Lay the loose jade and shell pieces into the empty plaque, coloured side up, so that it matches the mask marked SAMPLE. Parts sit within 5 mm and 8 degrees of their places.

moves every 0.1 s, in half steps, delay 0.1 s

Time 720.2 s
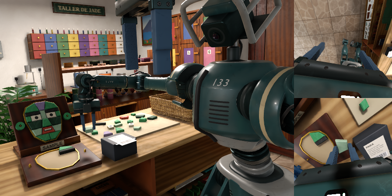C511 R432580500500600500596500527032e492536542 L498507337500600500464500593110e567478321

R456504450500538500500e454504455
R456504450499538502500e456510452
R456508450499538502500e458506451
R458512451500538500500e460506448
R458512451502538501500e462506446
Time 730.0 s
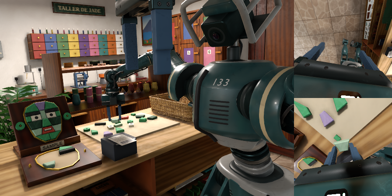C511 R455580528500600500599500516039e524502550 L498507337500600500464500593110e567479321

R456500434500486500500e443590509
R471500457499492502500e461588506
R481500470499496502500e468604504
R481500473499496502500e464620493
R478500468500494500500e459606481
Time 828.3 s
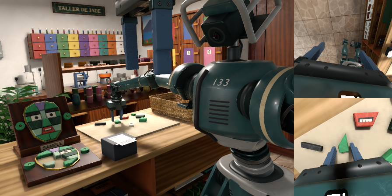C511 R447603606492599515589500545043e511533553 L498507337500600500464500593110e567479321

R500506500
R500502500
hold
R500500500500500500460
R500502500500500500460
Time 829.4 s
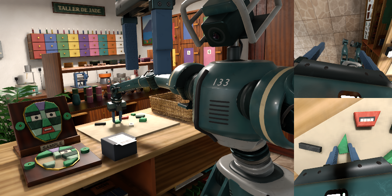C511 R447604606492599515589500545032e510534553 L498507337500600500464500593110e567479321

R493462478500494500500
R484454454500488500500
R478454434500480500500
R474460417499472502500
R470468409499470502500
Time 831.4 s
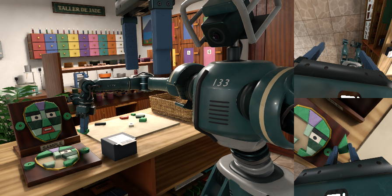C511 R421586512483598501506500600032e498537547 L498506337500600500464500593110e567479321

R478502397500470500500
R476500398500470500500
R478502400499468502500
R479504398499468502500
R479512398500470500500
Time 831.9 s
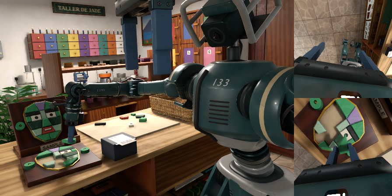C511 R415586483483598496476500597032e484542534 L498507337500600500464500593110e567479321

R481520402500470500500
R486528417499468502500
R489534436499470502500
R495532459500476500500
R498526477500482500500
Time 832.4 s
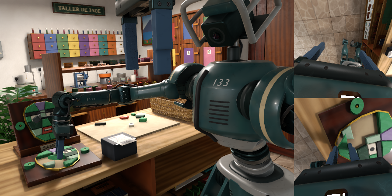C511 R411592462484598491451500587032e473547519 L498507337500600500464500593110e567479321

R501516493
hold
hold
R500498500
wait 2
R500504500500498500500
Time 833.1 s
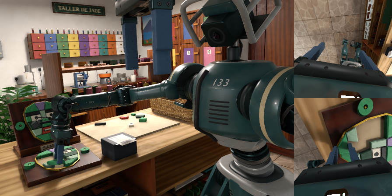C511 R411596459485598490445500583032e472548517 L498507337500600500464500593110e567479321

R500510500
R500514500
R500514500
R500512500
R500512500
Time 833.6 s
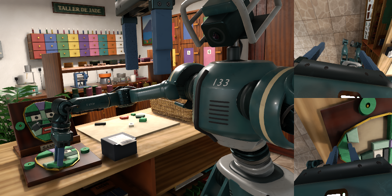C511 R411599459485598490444500583032e473549517 L498507337500600500464500593110e567479321

R500510500
R500506500e499492502
R500502500e499492502
hold
hold
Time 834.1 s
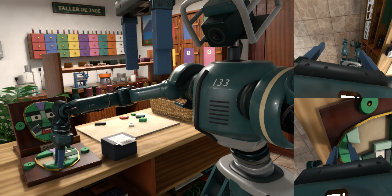C511 R410601459485598490444500583032e472549517 L498507337500600500464500593110e567479321

R500502500500500500510
R500502500500500500506
hold
hold
R500492500
R500480500
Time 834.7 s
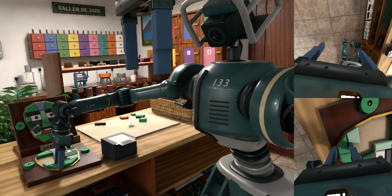C511 R411601459485598490444500583038e473549517 L498507337500600500464500593110e567479321

R499468507500502500500
R499462520500506500500
R500464540499510502495
R502470559499516502500
R503480579499518502500
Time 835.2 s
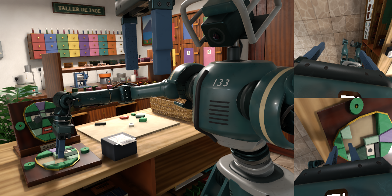C511 R411592465484598491449500586033e474546521 L498507337500600500464500593110e567479321

R507488593499518502500
R511494598499520502500
R515498600499520502500
R521500599500520503500
R525500597500520503500
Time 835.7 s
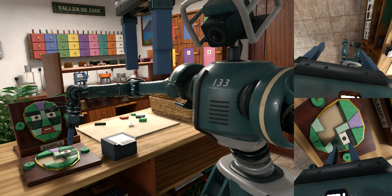C511 R413590491481598493466500594033e485542536 L498507337500600500464500593110e567479321

R529500596499520502500
R533498594499520502500
R540498592500518503500
R545500589500518503500
R552500587500520503500
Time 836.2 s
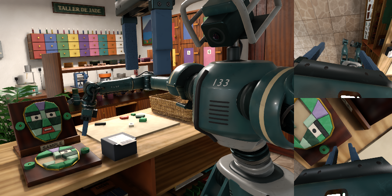C511 R423590518477597496484500599033e502536549 L498507337500600500464500593110e567479321

R559498582499520502500
R560498572499520502500
R554500560502520501500
R543500545500516500500e548480509
R531500532500512500500e539490507
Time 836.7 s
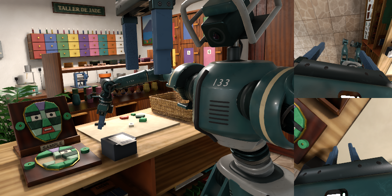C511 R438590537475597501503500600033e522525556 L499507337500600500464500593110e567479321

R520500520500508500500
R509500508500504500500
hold
hold
hold
B500496500
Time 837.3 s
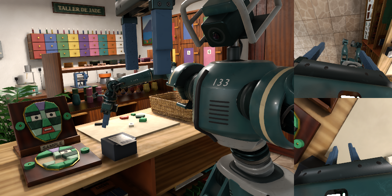C511 R441590541474597501509501600033e528524557 L498507337500600500464500593110e567479321

B501488500
B502480500
B502474500
B502471500
B502471500
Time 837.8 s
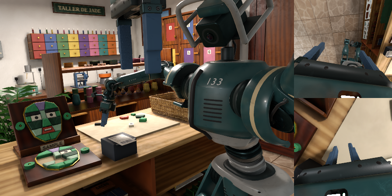C511 R439590546474597501508501600033e524524564 L496507343500600500464500593110e564479328

B502473500
B502478500
B501486500
B500494500
hold
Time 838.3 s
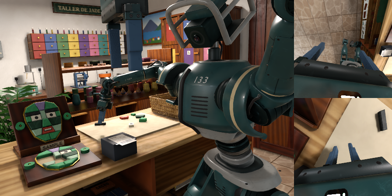C511 R432590560474597501508501600033e519524576 L489506357500600500464500593110e558479340

hold
hold
hold
R507500516500506500500
R514500536500510500500
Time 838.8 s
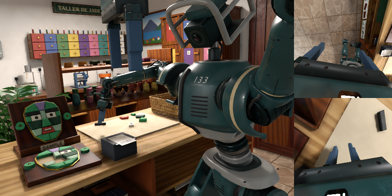C511 R432590560474597501508501600033e519524576 L489507356500600500464500593110e558479340

R522500558500514503500
R527500573500518503500
R534500584500520503500
R538502591502520501500
R539500596502520501500
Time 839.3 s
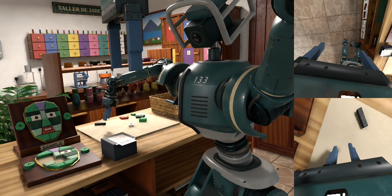C511 R439590576473596505523501597033e527520577 L489507356500600500464500593110e558479340

R540500595500520503500e533496499
R540502595502520504500e528504501
R540500595503520503500e521502500
R540500595502520501500e513504500
R542500596502520501500
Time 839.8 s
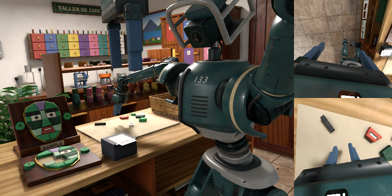C511 R448590600472596511539501592033e535519577 L489506356500600500464500593110e558478340

R542500596503520503500
R543502597503520503500
R543506594502520501500
R541510593502520501500
R539518583503520503500
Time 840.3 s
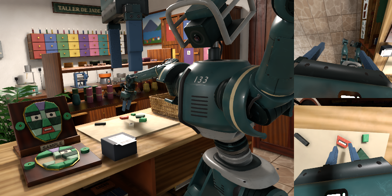C511 R460591627473595517556501583033e535522577 L489507356500600500464500593110e558478340

R536526572503520503500
R527532555502516501500
R517532536502510501500
R509520518503506500500
hold
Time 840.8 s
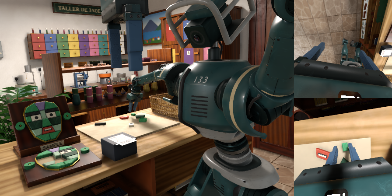C511 R469598647475594522570502572033e529528578 L489507357500600500464500593110e558478340

hold
hold
R498514499500498500500
R500524497
R500522497
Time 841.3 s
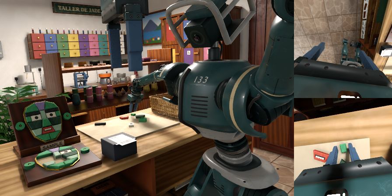C511 R470600648475594523570501571033e529529578 L489507356500600500464500593110e558478340

R498514499e497514503
R500508500
hold
hold
R500500500500500500467
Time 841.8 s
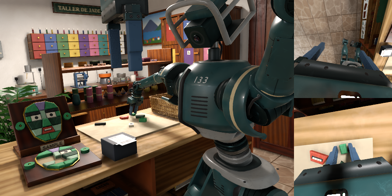C511 R469604648475594523570501572033e528531578 L489507356500600500464500593110e558479340

hold
hold
hold
hold
hold
R498486499
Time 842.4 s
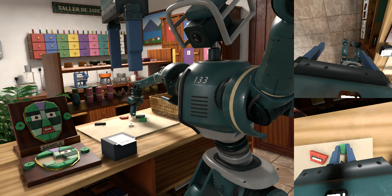C511 R470604648475594523570501572020e528531578 L489507356500600500464500593110e558479340

R497472495
R488460477
R476452454
R466452432500502500500
R459456418
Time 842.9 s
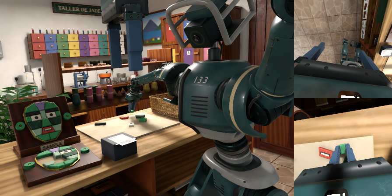C511 R467596642475594523570501572020e532525578 L489507357500600500464500593110e558479340

R455466411500502500500e515470495
R453474407499504502500
R453482407
R453488407498502499500
R451494406498504499500
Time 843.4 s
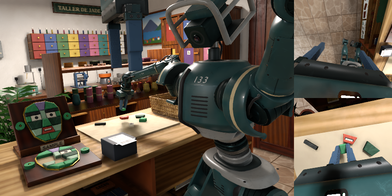C511 R456587620476594524572501570020e535516576 L489507357500600500464500593110e558479340

R451498403
R453500404499502502500e472508502
R453500404500504500500
R453500404
R451502406500502500500
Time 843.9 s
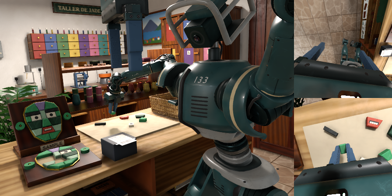C511 R442585591477594525574500567020e528515576 L490507356500600500464500593110e558479340

R451502406499504502500
R454502406
R453500404500502500500
R453500404500504500500
R454502406
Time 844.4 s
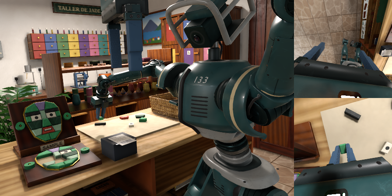C511 R429585565477594526576500565020e512523575 L489507356500600500464500593110e558479340

R453502407500502500500
R451500406500504500500
R453502404
R454502406500502500500e422548447
R454500406500504500500e424540438
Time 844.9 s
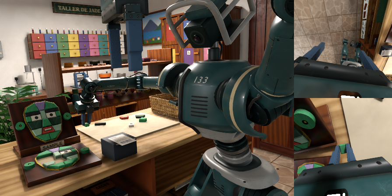C511 R417585541479594526578500563020e490540566 L489507357500600500464500593110e558479340

R453500404e425534431
R453502404500502500500
R451502406500504500500
R454504406
R454510406500502503500
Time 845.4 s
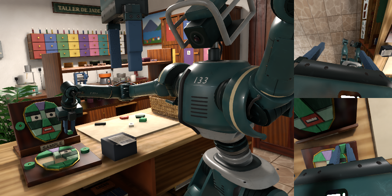C511 R403585512480594527580500560020e470549546 L489507356500600500464500593110e558479340

R454512406500502503500
R454516406500502500500
R454520409500502500500
R460524421499504502500
R469526437
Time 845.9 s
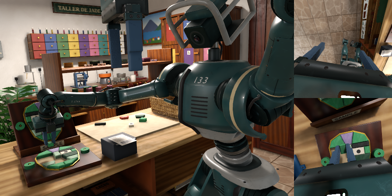C511 R390589486481594528581499558020e457550519 L489507356500600500464500593110e558479340

R480528459
R490526478502502501500
R495516493
hold
R500500500
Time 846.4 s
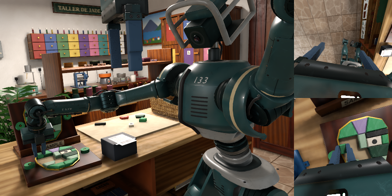C511 R385595475481594529583500556020e455551506 L489507356500600500464500593110e558479340

hold
R500500500
R500506500
R498510499
R498514499
R500514500
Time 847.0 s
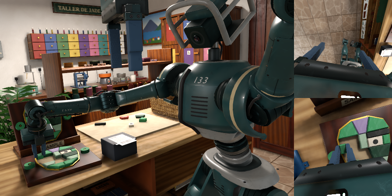C511 R385596475481594529583500556020e455551506 L489507356500600500464500593110e558479340

R500514500
R500510500
R500508500
R500508500
hold
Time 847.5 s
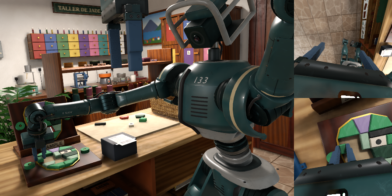C511 R385600475481594529583500556020e455553505 L489507356500600500464500593110e558479340

hold
hold
R500500500498500499510
R500500500498500499506
hold
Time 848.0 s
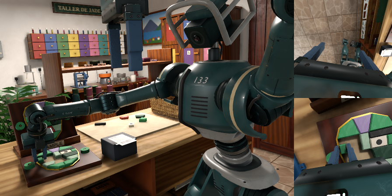C511 R385600475481594528583500556025e455553505 L489507356500600500464500593110e558479340

hold
R500494500
R500482500
R505472507
R514466517500502500500
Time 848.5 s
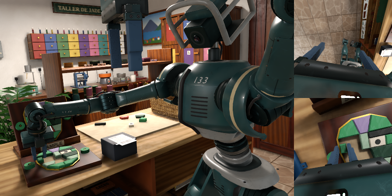C511 R385599475481594528583500556026e455552506 L489507356500600500464500593110e558479340

R527466533497506500515
R542472552496508499500
R555482568495510496500
R564492579494512495500
R569496585492512494500
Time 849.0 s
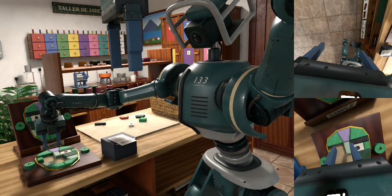C511 R396591488484595526586501550041e458552522 L489507356500600500464500593110e558479340

R571500587494510495500
R569500585494510495500
R569500585492510494500
R569502585493512496500
R568502584493512496500
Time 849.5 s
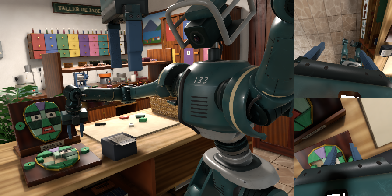C511 R413591510490597522590500543041e473551549 L489507356500600500464500593110e558479340

R568500584493510496500
R566498583493510496500
R566498583493510496500
R565500581493510496500
R565500581493512496500
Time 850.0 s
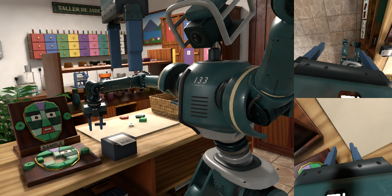C511 R433591535494599515595501532041e496536570 L489507356500600500464500593110e558479340

R563500580493512496500
R565500581493510496500
R563498580493510496500
R562498582491510498500
R562500582491510498500e569462496
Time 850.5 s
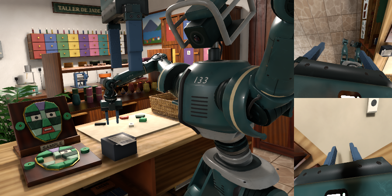C511 R449591556498600509597500523041e518513574 L489507356500600500464500593110e558479340

R562502582494510498500e564476496
R560504580494510498500
R557512575493512499500
R548520564493512499500
R538528551496508499500
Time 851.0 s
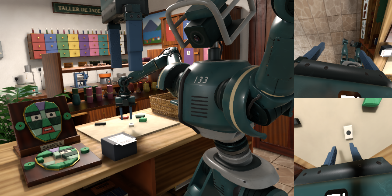C511 R467593579499600501599500511041e535506573 L489507356500600500464500593110e558479340

R525534535498506499500
R514528520
R506512508500502500500
R502502501
hold
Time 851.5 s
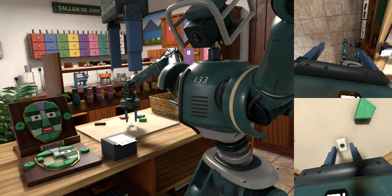C511 R472599586500600499600500507041e537507573 L489507356500600500464500593110e558479340

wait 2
R497504500
R496510499
R497516500
R499516502
R499514502
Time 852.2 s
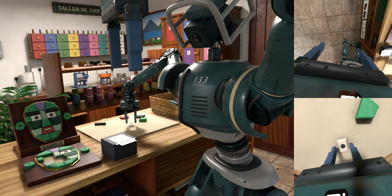C511 R472601586500600499600500507041e535508574 L489507356500600500464500593110e558479340

R500512500
R500508500
hold
hold
R500500500500500500460
hold
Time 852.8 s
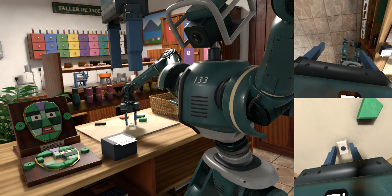C511 R471604586500600499600500507041e534509574 L489507356500600500464500593110e558479340

hold
hold
hold
hold
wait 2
R500486500
